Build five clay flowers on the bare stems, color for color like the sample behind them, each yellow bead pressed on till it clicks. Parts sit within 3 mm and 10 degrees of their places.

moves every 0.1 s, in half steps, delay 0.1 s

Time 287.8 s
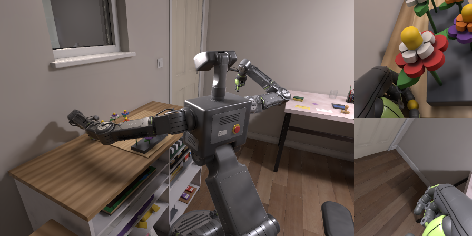C523 R609597607501600500518500598019t517523606i517571608m506543574r490540566l479539560e662591555 L376654537514599500495500400003t518467606i519441608m506456568r490460560l479460555e421607464

L501480499m500500497r500499497l500499498
L500458500t501497499i501505498m500500497l500499498
L500438500t500499499i500504498m500499498
L503416497501500499500i500503499m500499500r499499500
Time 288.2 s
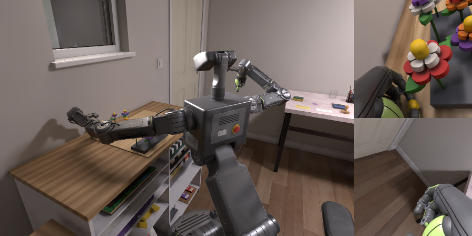C523 R609597607501600500518500598019t517523606i517571608m506543574r490540566l479539560e662591555 L376649537514599499495500400003t518467606i519441608m506456564r491459557l479459552e421606463

L507402496t500500499m500500502r499499502l500500501
L521398489m500500503l500500502
L538402483500502500500r500500502
L554414474500504500500
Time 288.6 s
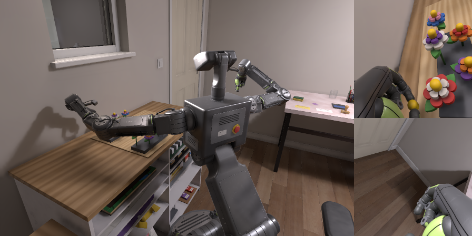C523 R609597607501600500518500598019t517523606i517571608m506543574r490540566l479539560e662591555 L379629535514599500495501400004t518468606i518441608m506456566r490458559l478459553e420599462

L571426468500506500500t500498500i501504498e502476433
L584444461501506499500t500498499m500500499r500500499e505480425
L592460457501508499500t500497499i501505498r500499498l501500499
L596476456501508499500t500496498i501505497m500500498l500500498
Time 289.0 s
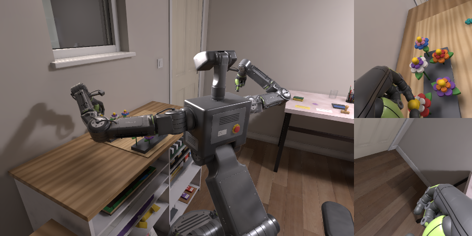C523 R609597607501600500518500598019t517523606i517571608m506543574r490540566l479539560e662590555 L394615528513599500491501400004t518467606i518441608m506456566r490458559l478459554e420595448

L598484457501508499500i501506497m500500498r500499498l500499498
L599496456500508497500t500496498m500499498r500499498
L599504456500508497500
L599510456500508497500m500500499
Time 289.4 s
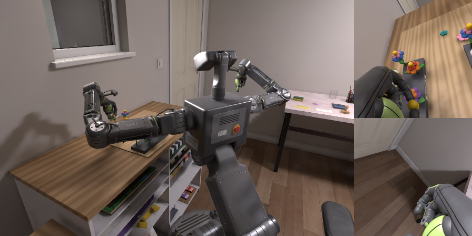C523 R609597607501600500518500598019t517523606i517571608m506543574r490540566l479539560e662591555 L415613519513599499485501401004t518467606i519441608m506455564r490457556l478458552e424592431

L598516457501506499500
L592524460501506499500
L587530463501506499500
L570532469500506497500e531486458
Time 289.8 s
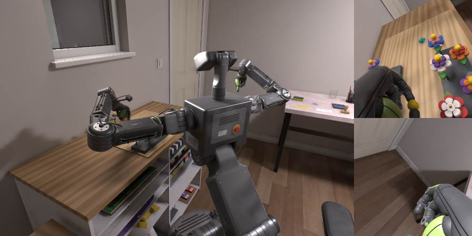C523 R609597607501600500518500598019t517523606i517571608m506543574r490540566l479539560e662590555 L438618509513599499480502402004t518467606i519441608m506455563r490457556l478458551e435584413

L549530477500504497500e524492468
L524526489i501505497l500500499
L508522497t500499499i500504498l501500500
Li500503498m500500502r500501501l501501501
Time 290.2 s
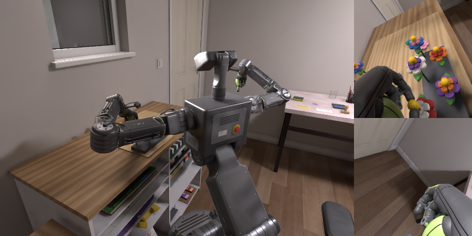C523 R609597607501600500518500598019t517523606i517571608m506543574r490540566l479539560e662590555 L445623505514599499478502402004t518467606i519441608m506455563r490457556l478458551e438583409

L499504501m500501503r500501502l501501502
Lr500501503l500501502
Lm500500502
hold
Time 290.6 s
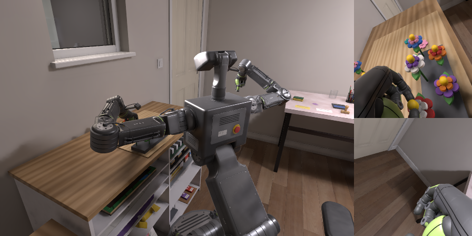C523 R609597607501600500518500598019t517523606i517571608m506543574r490540566l479539560e662591555 L445624505514599499478502402004t518467606i518441608m506456566r490458559l478459553e438582409

hold
hold
L497500503
hold
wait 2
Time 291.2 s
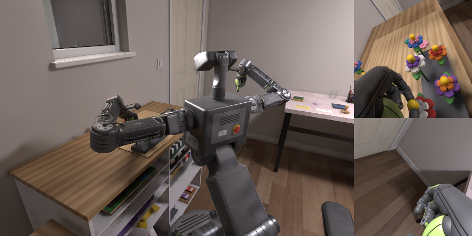C523 R609597607501600500518500598019t517523606i517571608m506543574r490540566l479539560e662591555 L444624506514599499478502402004t518467606i518441608m506456567r490458559l478459553e438582409

L500502500
L500504500
L499508499
L499510499
L499510501
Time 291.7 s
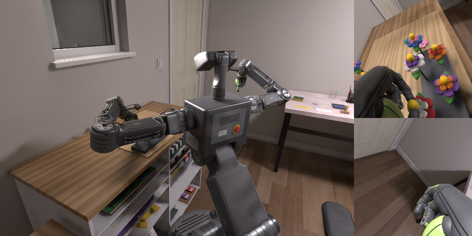C523 R609597607501600500518500598019t517523606i517571608m506543574r490540566l479539560e662591555 L444626506514599499478502402004t518467606i518441608m506456567r490458559l478459553e438582409

L499508501501502501500
hold
L500502500500500500500
hold
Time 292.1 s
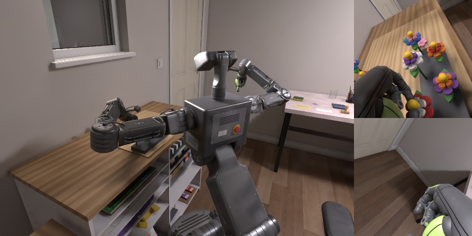C523 R609597607501600500518500598019t517523606i517571608m506543574r490540566l479539560e662591555 L444627506513599499477502403004t518467606i518441607m506456567r490458559l478459553e438582409

hold
L499500501i501504498l501500501
L499502501i501504499
Li500501500l500500499
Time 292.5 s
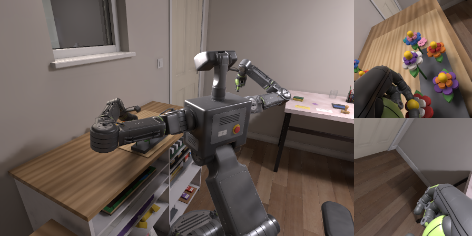C523 R609597607501600500518500598019t517523606i517571608m506543574r490540566l479539560e662591555 L444627506514599499478502403004t518467606i518441607m506456567r490458559l478459554e438582409

Lt500501500i500499500l499500499
Lt500504501i499497500
Lt500504501i499497499
Lt500503500
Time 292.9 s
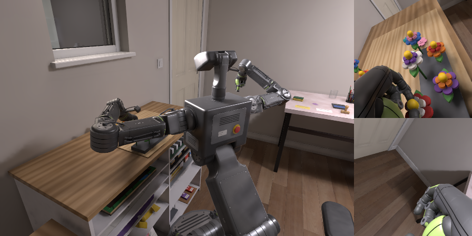C523 R609597607501600500518500598019t517523606i517571608m506543574r490540566l479539560e662591555 L444628506514599499478502403007t518469606i518439608m506456567r490458559l478460553e438582409

Li500498500l501500501
hold
Lt500499500m500501504r500501503l501500502
Li500499500m500501505r500502503
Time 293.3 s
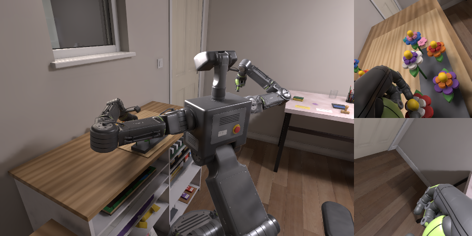C523 R609597607501600500518500598019t517523606i517571608m506543574r490540566l479539560e662591555 L444628506514599499478502403010t518471606i518437607m506456567r490458559l478460554e438582409

Lm500500505r500502503l500500502
Lm500500503r500500502
Lm500500502r500500502l500500502
L500496500r500500502
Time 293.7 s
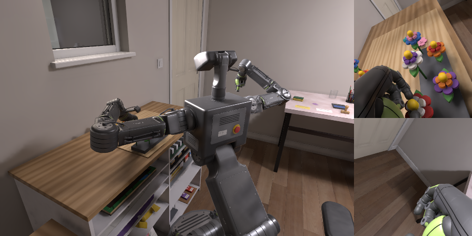C523 R609597607501600500518500598019t517523606i517571608m506543574r490540566l479539560e662591555 L444628506514599499478502403009t518470606i518436607m506456573r490460563l478460556e438582409

L500488500m500500501r500500502l500500502
L500480500
L501476501
L501478501l501501501
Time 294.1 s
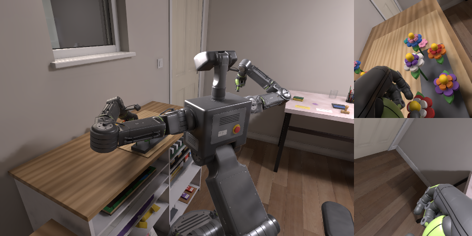C523 R609597607501600500518500598019t517523606i517571608m506543574r490540566l479539560e662591555 L444625506514599499478502403009t518470606i518436607m506457574r490460566l478460558e438582409

L501488501l501501501
hold
hold
Lt499495500i500504500
hold
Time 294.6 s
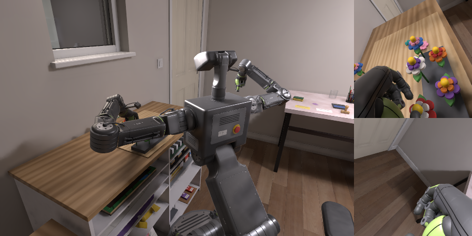C523 R609597607501600500518500598019t517523606i517571608m506543574r490540566l479539560e662591555 L445623506514599499478502403009t518470606i518436607m506457574r490460566l479461559e438582409

Lt500496500i501504500
Li500504500
Lt500499500i500504500
Lt500499500i500504500
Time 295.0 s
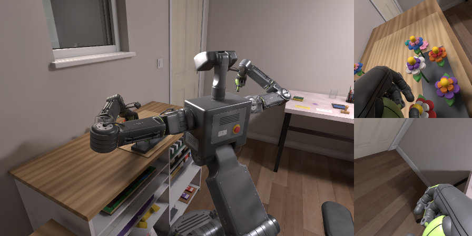C523 R609597607501600500518500598019t517523606i517571608m506543574r490540566l479539560e662591555 L445623506514599499478502403002t518465606i518440607m506457574r490460566l479461559e438582409

L499498501t500498500i501505500
Lt500497500i500505500
Lt500497500i500505500
Lt500497500i500503500
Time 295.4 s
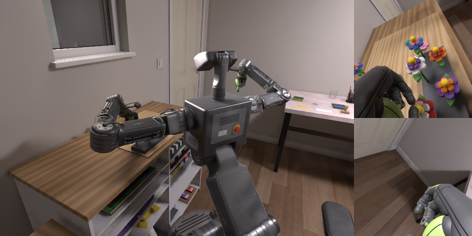C523 R609597607501600500518500598019t517523606i517571608m506543574r490540566l479539560e662591555 L445623506514599499478502403000t518463606i519446608m507457574r490460566l479461559e438583409

L500500500t500496500
Lt500496500
L500502500t500500499
Lt501498498i501504498m500500499r500500499l500500499
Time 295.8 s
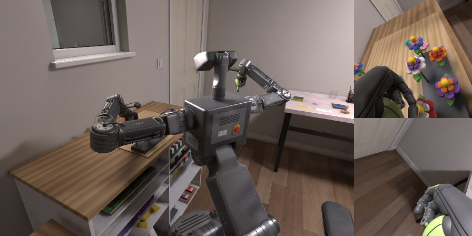C523 R609597607501600500518500598019t517523606i517571608m506543574r490540566l479539560e662591555 L445623506514599499478502403000t517460607i519448608m507457574r490460566l479461559e438582409

L499504501m500500497r500500497l500500498
L499506501t500498499m500500497l500500497
L500508500m500500497r500500497
L500514500m500500497r500499498l500499498
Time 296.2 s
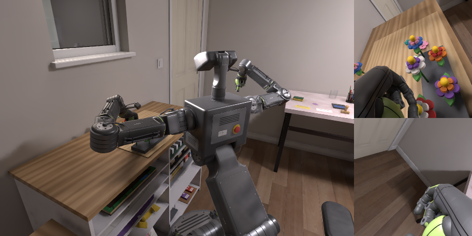C523 R609597607501600500518500598019t517523606i517571608m506543574r490540566l479539560e662591555 L445624506514599499478502403000t518460606i520449608m507457571r490460563l479461557e438582409

L500520500t501495498i501505497
L499524499t501491496i501508495m500500497r500499498l500499498
L499526499i501509495m500500497r500500497l500499498
L500526500m500500497l500499498
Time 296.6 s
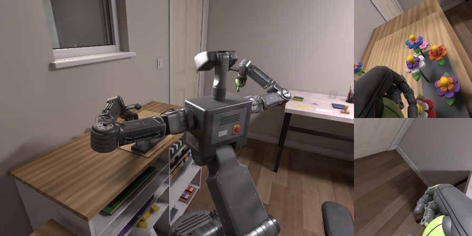C523 R610597607500600500518500598019t517523606i517571608m506543574r490540566l479539560e662591555 L445624506513599500478503403000t518460604i521449606m507457568r490459561l478459555e438582409

Li500508497m500500497r499499497l500499498
Lm500499498l500499498
Lm500499498l500500498
Lr500499499
